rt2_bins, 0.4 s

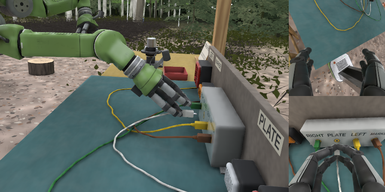R 703 -117 71, 80 1 -60, 1 -100 0, 0, tips 18 -4 145, 18 5 146, -18 9 147, -18 -9 147. L 337 327 139, 33 -53 -78, -43 -82 38, 126, tips 18 74 147, 18 -74 147, -18 -74 147, -18 74 147. Base. Camera 660 -821 335, -8 94 -32, 99 10 4

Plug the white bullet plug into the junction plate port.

0 140 128 127 128 128 128 255 128 128 128 128 128 128 128 128 128 128 128 128 128 128 128 128 128 128 0 128 128 128 128 128 128 128 128 128 128 128 128 128 128 128
